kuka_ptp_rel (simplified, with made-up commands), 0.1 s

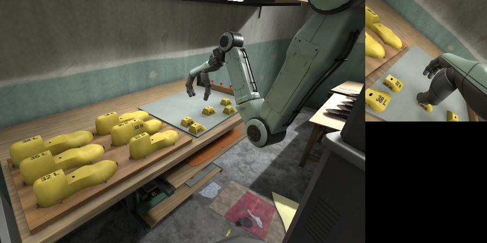R joints -7 9 133 14 -108 -14, 513 116 123, -2 -1 -100, 87 49 -2, 58, tips 19 17 148, 30 94 150, 8 95 150, -13 48 79. Torso joints 662. Base. Camera -256 448 444, 83 -28 -48, -31 -95 2

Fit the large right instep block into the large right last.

PTP_REL {A1 2.91, A2 0.01, A3 -1.73, A4 1.78, A5 0.83, A6 -2.51}
GRIP(58.5)
